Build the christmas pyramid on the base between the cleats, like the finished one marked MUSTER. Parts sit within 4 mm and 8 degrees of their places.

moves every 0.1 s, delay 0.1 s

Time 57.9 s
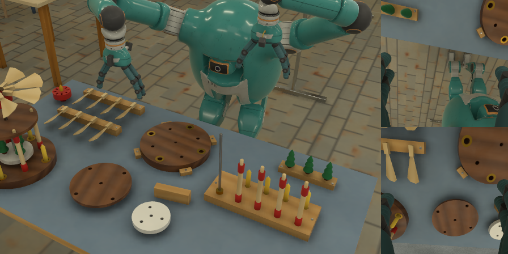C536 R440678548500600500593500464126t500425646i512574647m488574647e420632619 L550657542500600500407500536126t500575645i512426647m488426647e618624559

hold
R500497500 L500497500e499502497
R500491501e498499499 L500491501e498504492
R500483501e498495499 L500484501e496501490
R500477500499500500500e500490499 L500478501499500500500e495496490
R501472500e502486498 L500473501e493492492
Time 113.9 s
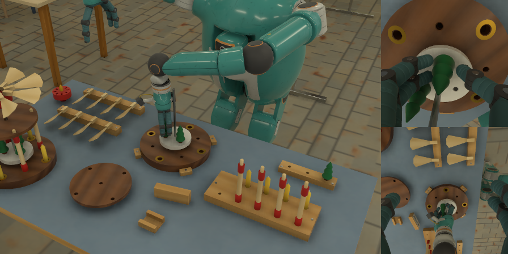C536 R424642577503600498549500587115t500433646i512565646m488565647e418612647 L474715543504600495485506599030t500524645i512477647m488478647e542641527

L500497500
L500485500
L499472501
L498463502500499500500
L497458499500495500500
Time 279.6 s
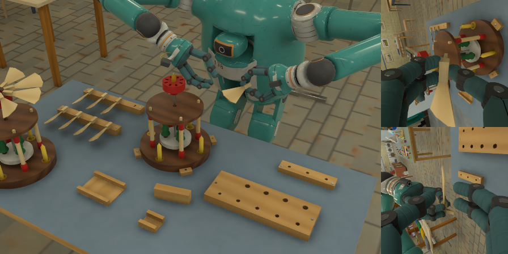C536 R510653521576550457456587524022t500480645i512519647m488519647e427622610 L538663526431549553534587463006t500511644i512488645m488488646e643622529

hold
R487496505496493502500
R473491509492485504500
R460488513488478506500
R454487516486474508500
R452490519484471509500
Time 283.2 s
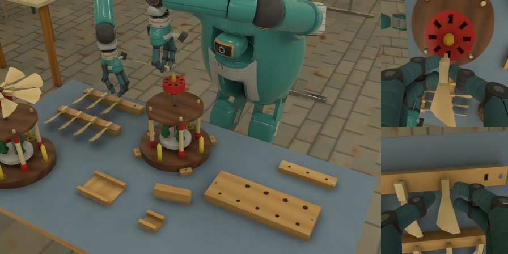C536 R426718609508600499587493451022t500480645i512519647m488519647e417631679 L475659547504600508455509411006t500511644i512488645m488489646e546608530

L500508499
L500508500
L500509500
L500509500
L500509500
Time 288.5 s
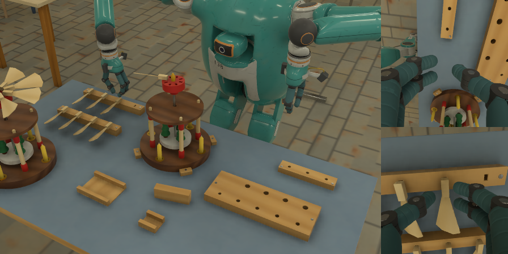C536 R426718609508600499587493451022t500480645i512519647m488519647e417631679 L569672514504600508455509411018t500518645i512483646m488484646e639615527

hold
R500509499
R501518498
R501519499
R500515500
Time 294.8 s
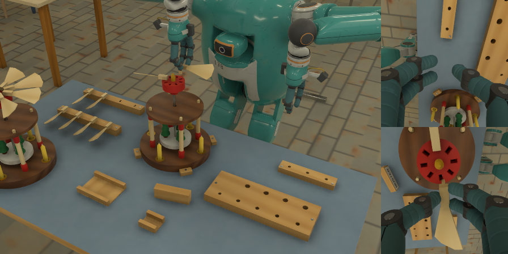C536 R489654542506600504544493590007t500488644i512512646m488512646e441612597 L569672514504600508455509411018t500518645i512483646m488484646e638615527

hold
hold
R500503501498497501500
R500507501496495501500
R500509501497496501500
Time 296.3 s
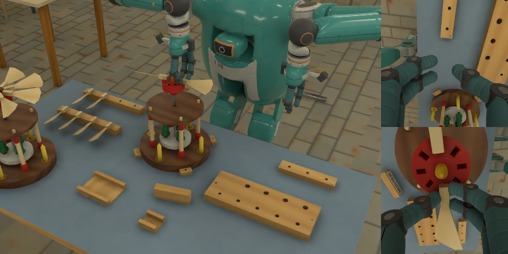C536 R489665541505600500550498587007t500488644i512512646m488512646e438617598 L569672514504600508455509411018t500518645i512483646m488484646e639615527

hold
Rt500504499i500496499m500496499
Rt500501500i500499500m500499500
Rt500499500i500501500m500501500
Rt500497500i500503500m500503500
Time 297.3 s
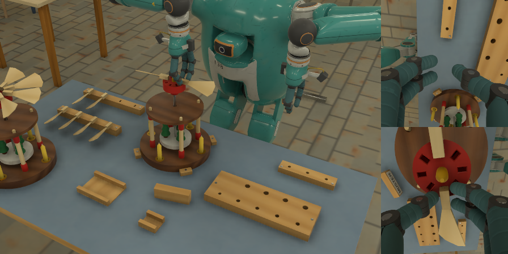C536 R489665541505600500550498587015t500484645i512515646m488516646e438616598 L569672514504600508455509411018t500518645i512483646m488484646e638615527

R499479501
R493470507500503500500t500498500i500502500m500502500
R482467518501509500500
R472468527501514500500
R467471531501517500500
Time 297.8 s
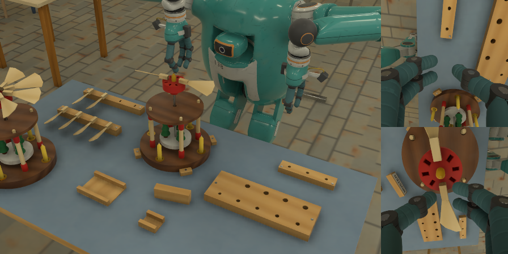C536 R486653545505600500555498583020t500481645i512518646m488518646e437611602 L569672514504600508455509411018t500518645i512483646m488484646e639615527

R465479533501519500500e479488539
R463490536502520500500e478492543
R463504536502521500500e477501545
R464519534502520500500e477510545
R467528532501519499500e481513543
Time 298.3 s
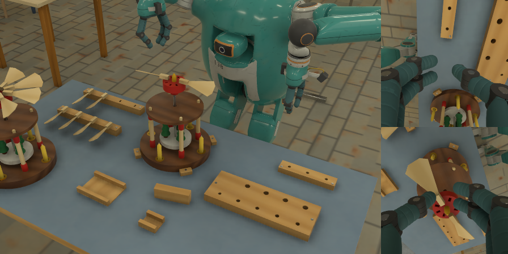C536 R466645563505600500581496558021t500481645i512519646m488519646e424607624 L569672514504600508455509411018t500518645i512483646m488484646e639615527

R469535530502518499500e484514543
R470536529502517500500
R470535528501517500500
R470536528501518500500
R470536529501517500500
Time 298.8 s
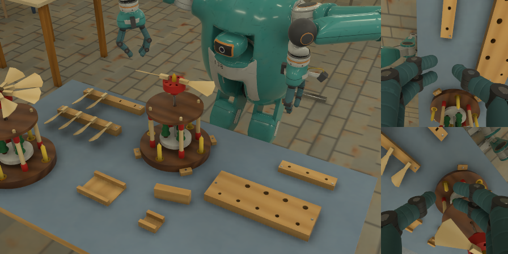C536 R449663580506600500596495527021t500481645i512519646m488519646e416615649 L569672514504600508455509411018t500518645i512483646m488484646e639615527

R470536529501517499500
R470535529501518499500
R470536529501518500500
R470536529501517500500
R470536529501517500500
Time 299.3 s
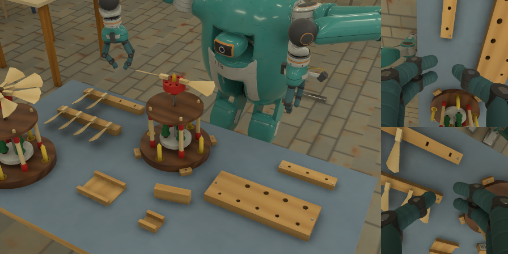C536 R432684596507600499599493493021t500481645i512519646m488519646e417619670 L569672514504600508455509411018t500518645i512483646m488484646e639615527

R470535529501517500500
R470535528501517500500
R470536528501517500500
R475536525500515500500
R483534517500510500500
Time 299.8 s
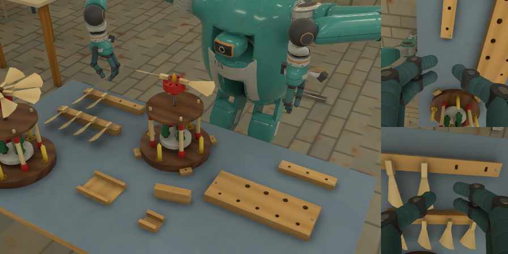C536 R416704612508600499592492461021t500481645i512519646m488519646e421620683 L569672514504600508455509411018t500518645i512483646m488484646e639615527

R490530510500506501500
R495524504
R499515501
hold
hold
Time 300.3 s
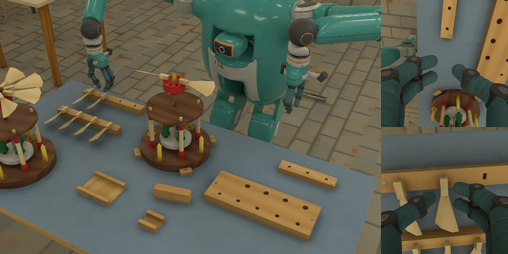C536 R411718617507600498587493451021t500481645i512519646m488519646e420623682 L569672514504600508455509411018t500518645i512483646m488484646e639615527

R500500499
R500500499
R500505499501500499500
R500514499
R500518500
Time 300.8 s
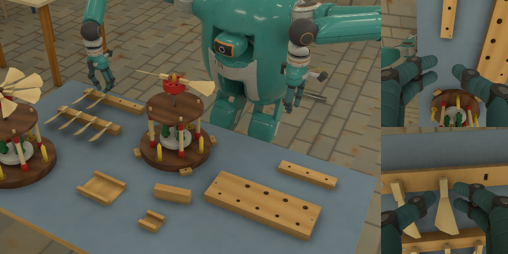C536 R411720617508600499587492451021t500481645i512519646m488519646e419623682 L569672514504600508455509411018t500518645i512483646m488484646e638615527

R500516500
R500511500
hold
hold
Rt500502501i500497500m500496500
Rt500503501i500496500
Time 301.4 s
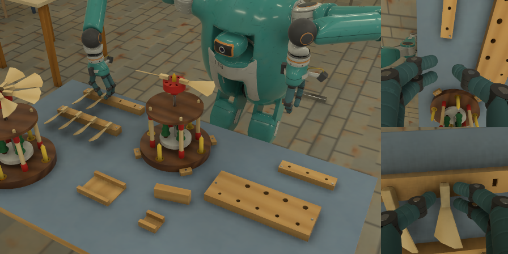C536 R411726617508600499587492451021t500481645i512519646m488519646e418626679 L569672514504600508455509411018t500518645i512483646m488484646e639615527

Rt500504500i500496500m500496500
Rt500505500i500496500m500496500
Rt500506498i500496499m500496499
Rt500514494i500490496m500489496
Rt500515493i500488495m500488495
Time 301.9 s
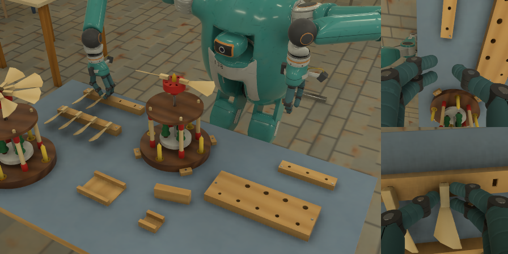C536 R411726617508600499587493451011t500486645i512514646m488513646e418626679 L569672514504600508455509411018t500518645i512483646m488484646e639615527

Rt500512495i500490496m500490496
Rt500512495i500490496m500489496
hold
hold
R500489500m500490496
R501476498
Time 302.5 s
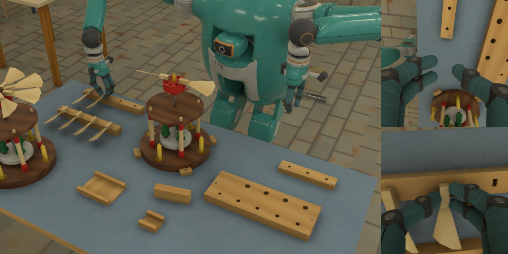C536 R411726617508600499587492451007t500488644i512512645m488512646e418626679 L569672514504600508455509411018t500518645i512483646m488484646e639615527

R506468492
R512465485
R518463479
R521461475500500499500
R522460474499499499500t500511495i500491497m500491496e498494488
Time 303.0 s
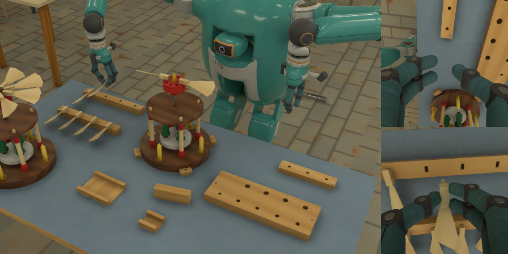C536 R417707610508600499587493451007t500488644i512512645m488512646e419622681 L569672514504600508455509411018t500518645i512483646m488484646e639615527

R522459474e497494485
R523459473e496495482
R523460474
R522459474
R522459473499499500500
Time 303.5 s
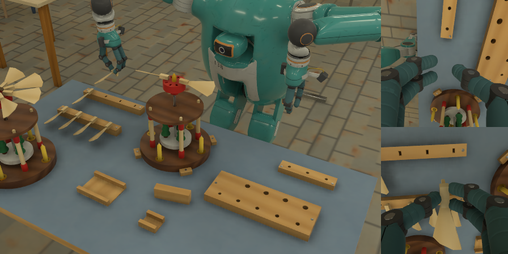C536 R429684595508600498588492452007t500488644i512512646m488512646e418619672 L569672514504600508455509411018t500518645i512483646m488484646e638615527

R522460473
R523460473499499499500
R524463472t500510496m500491497
R526466469e503487462
R529472466e505488457
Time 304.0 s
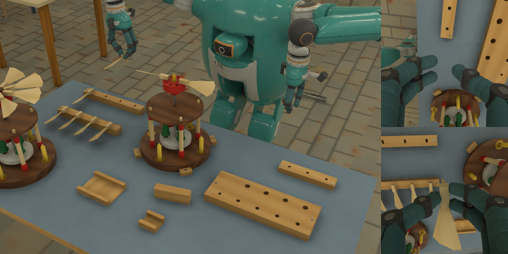C536 R442662580508600497588491454007t500488644i512512646m488512646e416616655 L569672514504600508455509411018t500518645i512483646m488484646e638615527

R531478464499499500500i500492497e508491454
R532485462t500510496m500492497e510492454
R533489461e514493453
R534491460499499500500t500509496i500493497e518493453
R534493460m500493497e521494455
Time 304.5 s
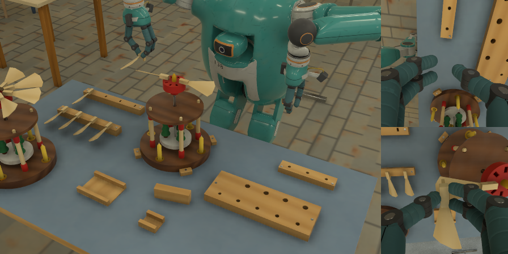C536 R459652559508600496589491455007t500488644i512512646m488512646e421610630 L569672514504600508455509411018t500518645i512483646m488484646e638615527

R534493460e524494457
R533495462499500500500e525496461
R527504468e521502468
R520511476498499500500e515503478
R510518488
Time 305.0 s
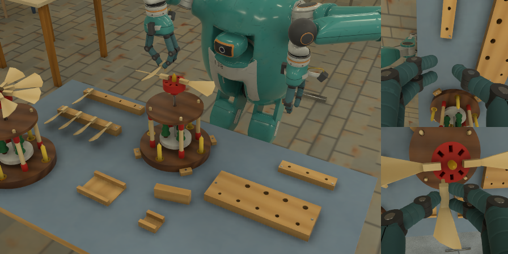C536 R476651539508600496589491455007t500488644i512512646m488512646e434608607 L569672514504600508455509411018t500518645i512483646m488484646e639615527

R503518496
R500509500
hold
R500500500
hold
hold
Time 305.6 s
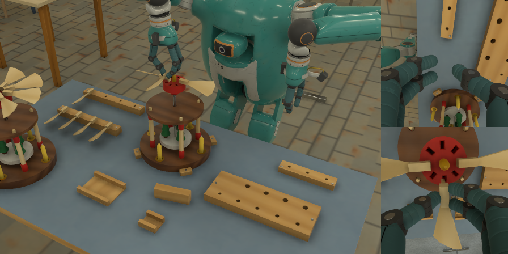C536 R478657537508600495589490456007t500488644i512512646m488512646e435611604 L569672514504600508455509411018t500518645i512483646m488484646e639615527

R502504499502499502500
R504508498504498504500
R504509498
R501508499
R500508500
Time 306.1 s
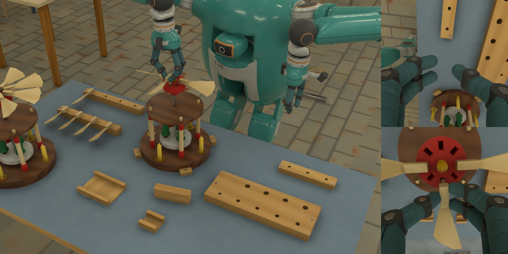C536 R479660537505600498590495457007t500488644i512512646m488512646e437611601 L569672514504600508455509411018t500518645i512483646m488484646e638615527

R500509500
R500510500
R500510500
hold
hold
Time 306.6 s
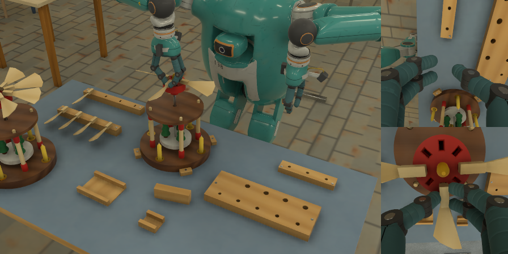C536 R479665537505600498590495457007t500488644i512512646m488512646e436614601 L569672514504600508455509411018t500518645i512483646m488484646e638615527

R500500500
hold
Rt500507497i500495498m500494497
Rt500502499i500498499m500498499
Rt500499500i500501500m500501500
Rt500498500i500502500m500502500
Rt500497500i500503500m500503500
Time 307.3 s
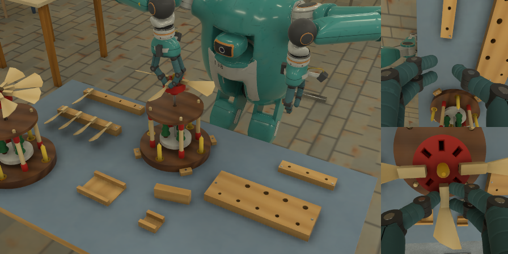C536 R479665537505600498590495457009t500487645i512513646m488513646e436614601 L569672514504600508455509411018t500518645i512483646m488484646e639615527

hold
Rt500498500m500502500
Rt500498500i500502500m500502500
R500498500t500498501i500502501m500502501
R500486500t500498501
